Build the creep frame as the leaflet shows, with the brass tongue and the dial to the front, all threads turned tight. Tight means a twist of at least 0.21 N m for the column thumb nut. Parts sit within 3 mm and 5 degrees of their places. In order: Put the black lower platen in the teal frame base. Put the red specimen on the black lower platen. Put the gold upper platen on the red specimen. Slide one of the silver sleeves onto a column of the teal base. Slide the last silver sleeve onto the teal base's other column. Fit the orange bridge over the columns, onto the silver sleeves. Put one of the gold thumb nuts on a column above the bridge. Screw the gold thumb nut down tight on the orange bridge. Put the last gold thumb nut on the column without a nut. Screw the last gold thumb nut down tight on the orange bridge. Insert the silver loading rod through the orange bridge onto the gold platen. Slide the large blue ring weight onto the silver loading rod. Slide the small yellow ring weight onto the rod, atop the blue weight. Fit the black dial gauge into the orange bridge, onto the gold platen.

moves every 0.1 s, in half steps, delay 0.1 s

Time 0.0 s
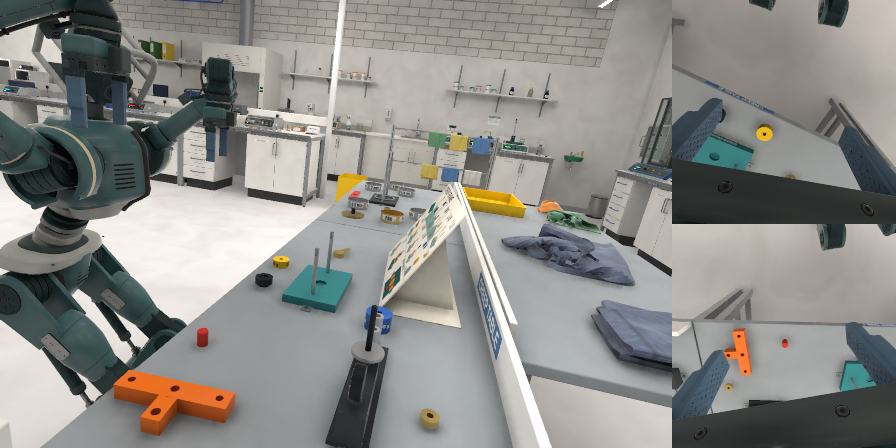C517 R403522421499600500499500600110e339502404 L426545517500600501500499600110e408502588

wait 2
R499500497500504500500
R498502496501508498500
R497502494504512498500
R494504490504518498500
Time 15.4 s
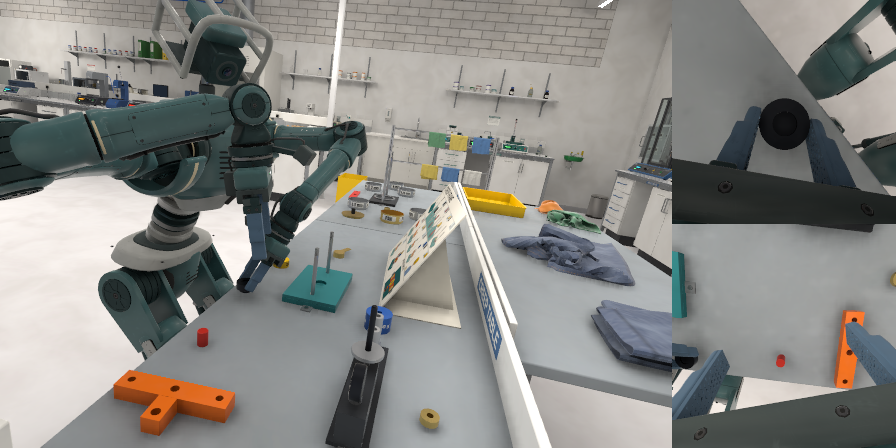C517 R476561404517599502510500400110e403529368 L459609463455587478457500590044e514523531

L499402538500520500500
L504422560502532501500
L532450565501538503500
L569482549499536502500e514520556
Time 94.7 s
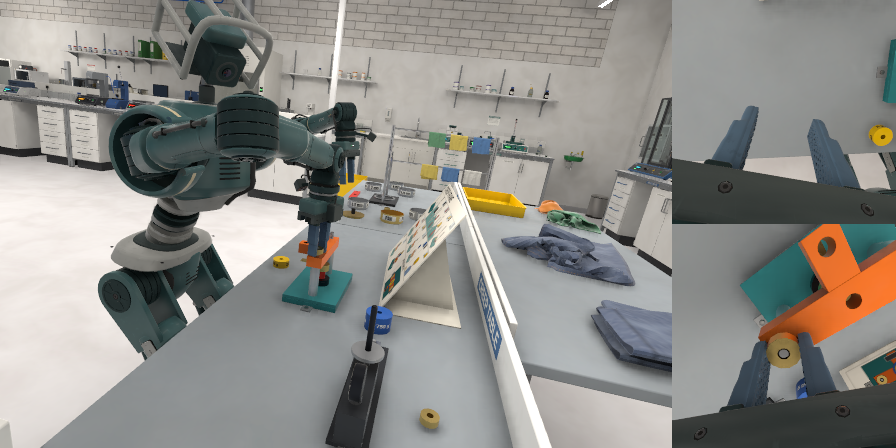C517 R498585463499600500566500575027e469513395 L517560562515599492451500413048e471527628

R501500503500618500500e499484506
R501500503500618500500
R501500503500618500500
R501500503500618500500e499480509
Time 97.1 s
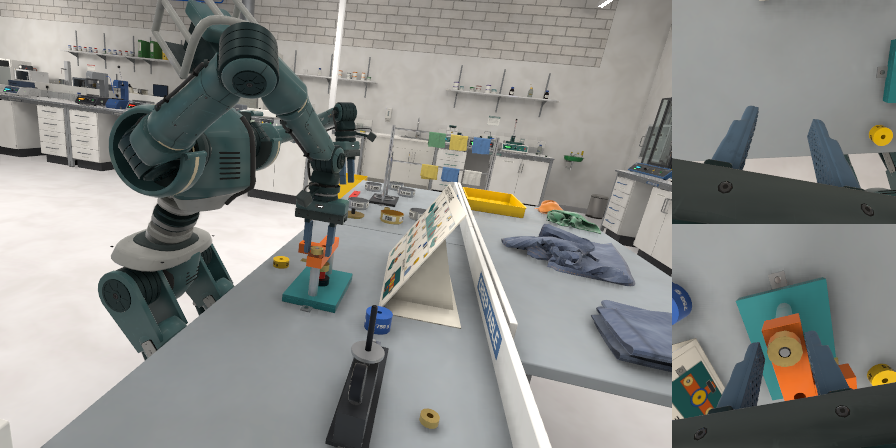C517 R498586463499600500403499525039e465491408 L517560562515599492451500413048e471527628

R498500499500386500500
R500500500500384500500
R500500500500382500500e505524484
R500500500500382500500
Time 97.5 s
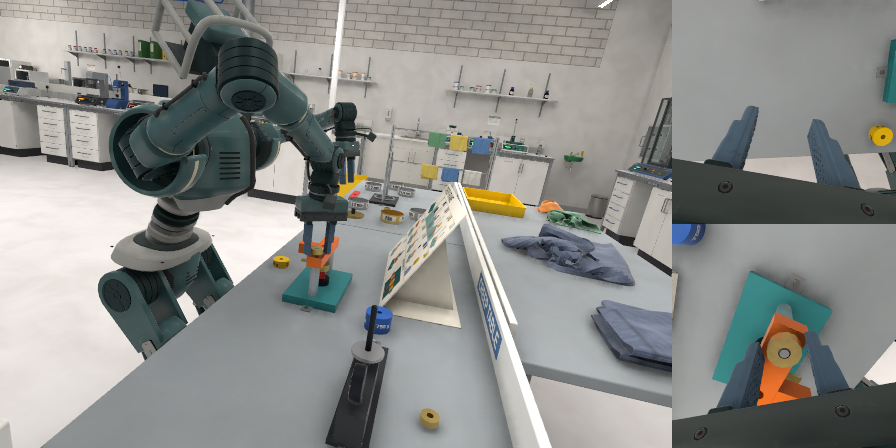C517 R498585463499600500414499449039e467497403 L517560562515599492451500413048e471527628

R500500500501384498500
R500500500501382498500
R500500500498382499500e503518490
R500502500498382499500
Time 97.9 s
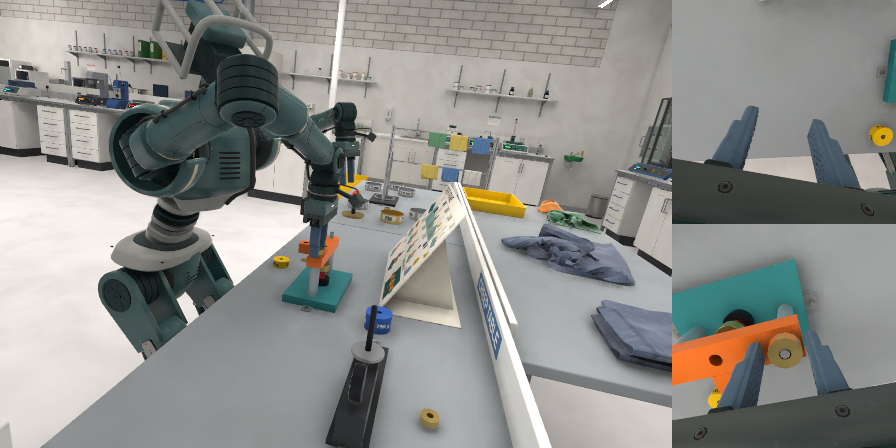C517 R498585463500600501484501401039e467502400 L517560562515599492451500413048e471527628

R500500500500382500500
R500500500500384500500e502518492
R501500498500382500500
R500500500500382500500
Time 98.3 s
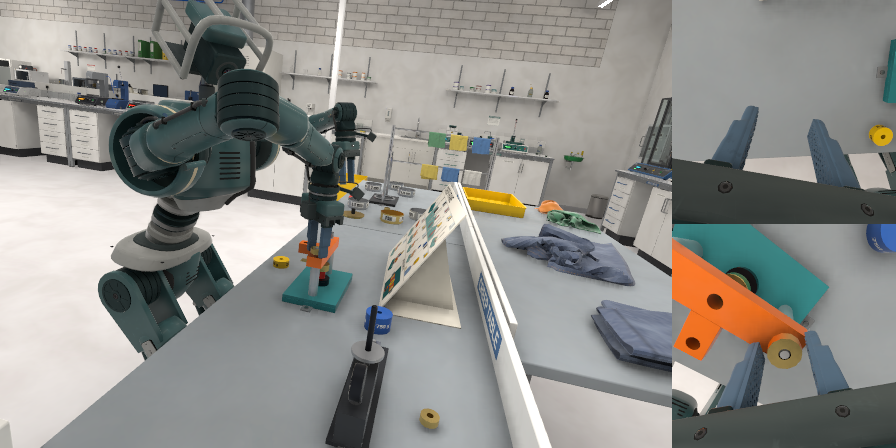C517 R498585463500600500565500424039e468507398 L517560562515599492451500413048e471527628

R500500500500384500500e503516495
R500500500500382500500
R500502500500382500500
R500502500500382500500e502514497
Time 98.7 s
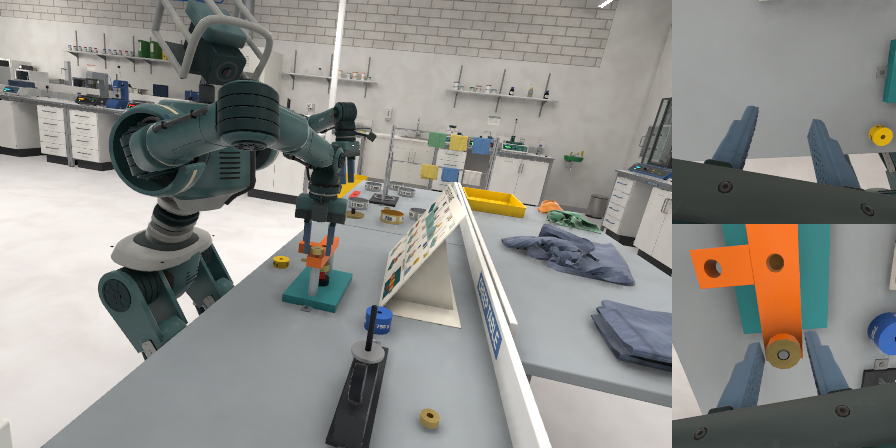C517 R498585463500600500600500501039e469510396 L517560562515599492451500413048e471527628

R500500500500382500500
R500498500500382500500
R500500500500382500500e500512493
R500502500500384500500
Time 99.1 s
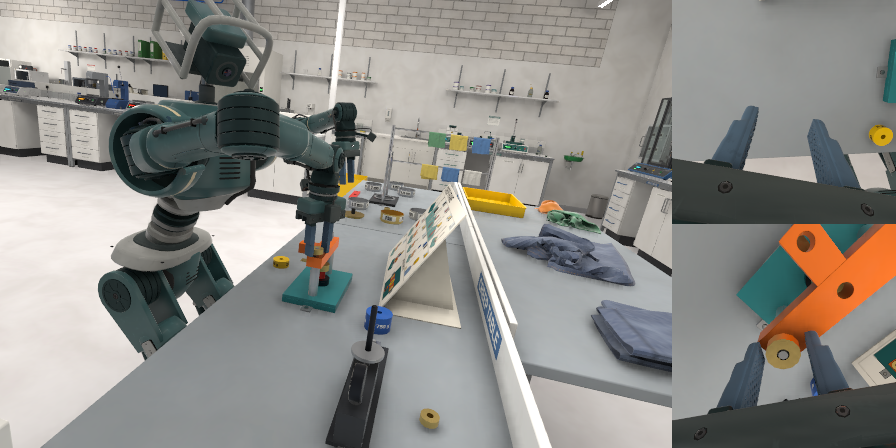C517 R498585463499600500563500578039e469514395 L517560562515599492451500413048e471527628

R500500500500384500500
R500500500500382500500e500510496
R500500500500384500500
R500500500498390499483
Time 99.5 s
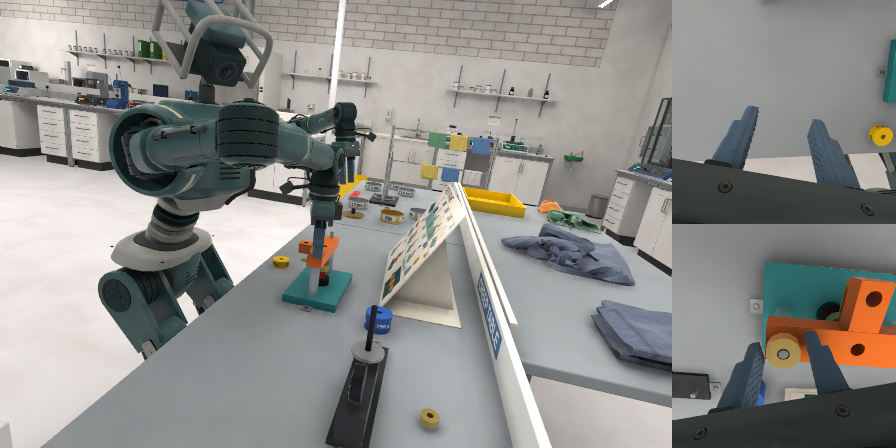C517 R498586463499600501492499600039e469517395 L517560562515599492451500413048e471527628

R500500500500432500500
R500500500500474500500
hold
hold
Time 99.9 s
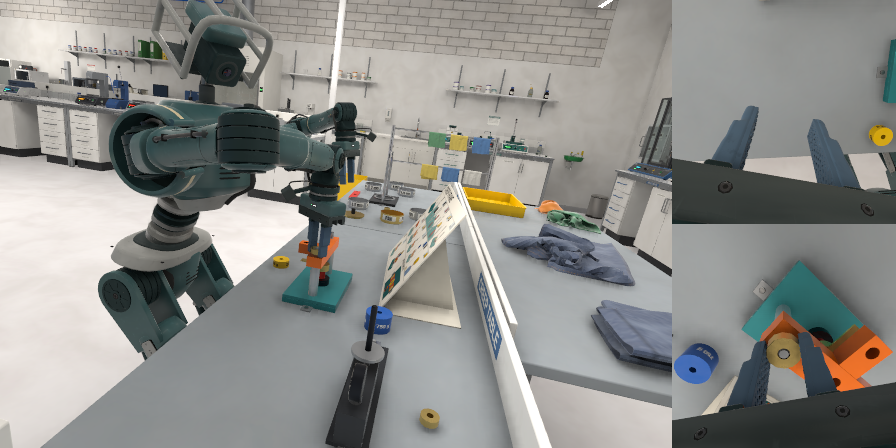C517 R498585463499600500434499575028e469518394 L517560562515599492451500413048e471527628

hold
R500500500500508500500
R500500500500550500500e499490502
R500500500500594500500
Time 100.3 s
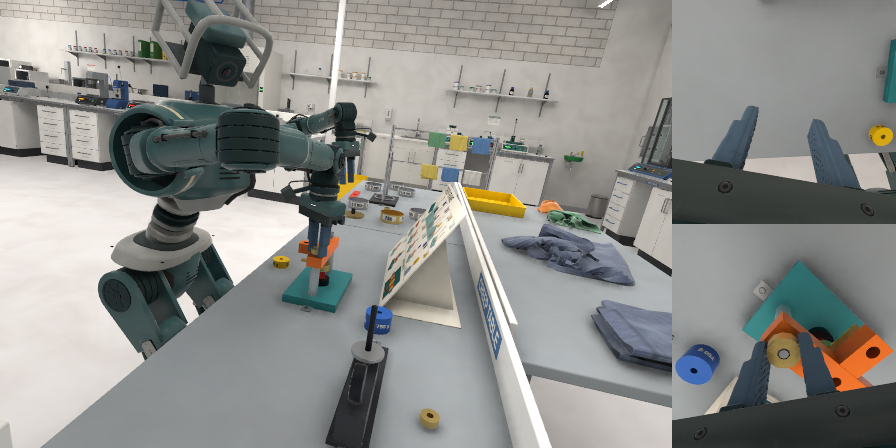C517 R498585463499600500439499580027e470518394 L517560562515599492451500413048e471527628

R500500500500612500500
R500500500500616500500e498486503
R500500500500616500500
R500500500500618500500
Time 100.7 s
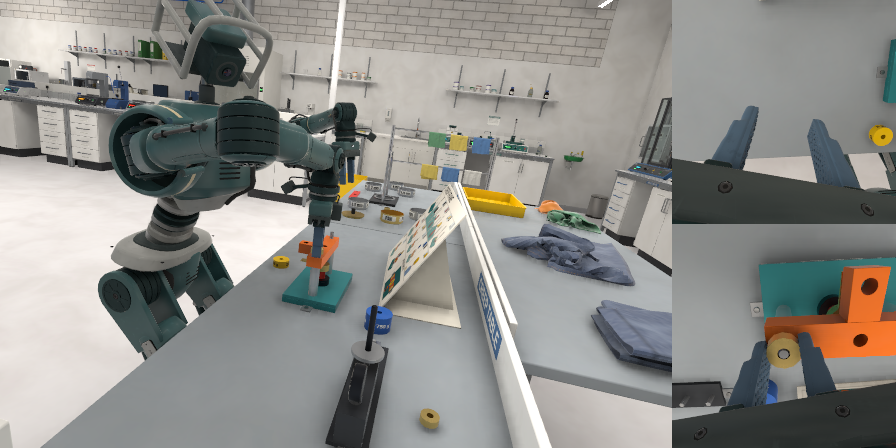C517 R498586463499600500517500599027e469516395 L517560562515599492451500413048e471527628

R500500500500618500500e498484503
R500500500500618500500
R499500502500618500500
R501500503500618500500e499482506
